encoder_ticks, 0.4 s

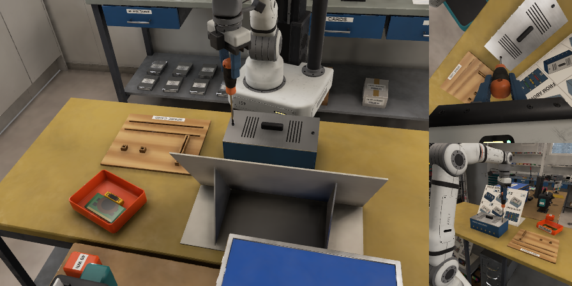R joints -13 9 84 0 87 -142, 519 109 1152, 0 0 -100, 42 91 0, 31. Torso joints 399. Camera 1295 542 1712, -62 -40 -67, -49 87 -7
1895,2150,3006,2044,3034,434,31,399

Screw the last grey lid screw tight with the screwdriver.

1896,2148,3020,2044,3020,719,0,399
